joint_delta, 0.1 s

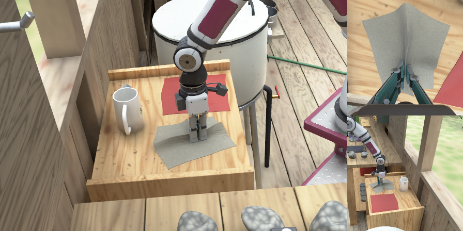R joints 31 30 -17 118 16 34 -26, 642 -313 818, 1 0 -100, -54 -84 0, 3. Torso joints 311. Camera 1289 338 1590, -52 -60 -61, -69 71 -10

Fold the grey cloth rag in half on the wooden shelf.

R500503503502503496499503
